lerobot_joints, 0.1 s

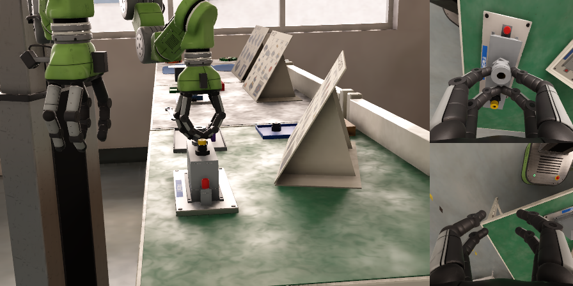R joints 49 -37 96 51 123 144 -23, 317 -471 207, 0 1 -100, -11 99 1, 52, tips 18 -34 147, 18 34 146, -18 34 147, -18 -33 146. L joints -45 -18 55 73 52 -136 -47, 357 -87 127, 4 -6 -100, 81 59 0, 27, tips 18 21 147, 18 -22 147, -18 -5 142, -18 6 142. Torso joints 788. Base. Camera 843 -1200 412, -37 90 -24, 93 37 -3
{"right_j1.pos": 49.3, "right_j2.pos": -36.9, "right_j3.pos": 96.3, "right_j4.pos": 51.3, "right_j5.pos": 123.0, "right_j6.pos": 144.2, "right_j7.pos": -22.9, "right_grip.pos": 41, "right_thumb_x.pos": 18.4, "right_thumb_y.pos": -33.7, "right_thumb_z.pos": 146.8, "right_index_x.pos": 18.4, "right_index_y.pos": 34.2, "right_index_z.pos": 146.4, "right_middle_x.pos": -18.4, "right_middle_y.pos": 34.1, "right_middle_z.pos": 147.0, "right_ring_x.pos": -18.4, "right_ring_y.pos": -33.4, "right_ring_z.pos": 146.2, "left_j1.pos": -45.4, "left_j2.pos": -17.7, "left_j3.pos": 55.3, "left_j4.pos": 73.5, "left_j5.pos": 52.1, "left_j6.pos": -136.4, "left_j7.pos": -46.8, "left_grip.pos": 22, "left_thumb_x.pos": 18.4, "left_thumb_y.pos": 20.8, "left_thumb_z.pos": 147.2, "left_index_x.pos": 18.4, "left_index_y.pos": -22.5, "left_index_z.pos": 146.9, "left_middle_x.pos": -18.4, "left_middle_y.pos": -5.4, "left_middle_z.pos": 141.7, "left_ring_x.pos": -18.4, "left_ring_y.pos": 5.9, "left_ring_z.pos": 141.9, "t1.pos": 787.6, "forward.pos": 0.0, "left.pos": 0.0, "turn_left.pos": 0.0}

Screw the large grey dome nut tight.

{"right_j1.pos": 49.4, "right_j2.pos": -37.0, "right_j3.pos": 96.4, "right_j4.pos": 51.4, "right_j5.pos": 123.0, "right_j6.pos": 144.2, "right_j7.pos": -23.0, "right_grip.pos": 41, "right_thumb_x.pos": 18.4, "right_thumb_y.pos": -33.7, "right_thumb_z.pos": 146.8, "right_index_x.pos": 18.4, "right_index_y.pos": 33.7, "right_index_z.pos": 147.1, "right_middle_x.pos": -18.4, "right_middle_y.pos": 34.0, "right_middle_z.pos": 147.0, "right_ring_x.pos": -18.4, "right_ring_y.pos": -33.8, "right_ring_z.pos": 146.3, "left_j1.pos": -45.6, "left_j2.pos": -16.6, "left_j3.pos": 52.7, "left_j4.pos": 76.0, "left_j5.pos": 56.2, "left_j6.pos": -139.7, "left_j7.pos": -71.2, "left_grip.pos": 10, "left_thumb_x.pos": 18.5, "left_thumb_y.pos": 0.2, "left_thumb_z.pos": 138.8, "left_index_x.pos": 18.4, "left_index_y.pos": 5.2, "left_index_z.pos": 135.6, "left_middle_x.pos": -18.4, "left_middle_y.pos": 5.2, "left_middle_z.pos": 136.2, "left_ring_x.pos": -18.4, "left_ring_y.pos": -4.2, "left_ring_z.pos": 137.2, "t1.pos": 787.6, "forward.pos": 0.0, "left.pos": 0.1, "turn_left.pos": 0.0}
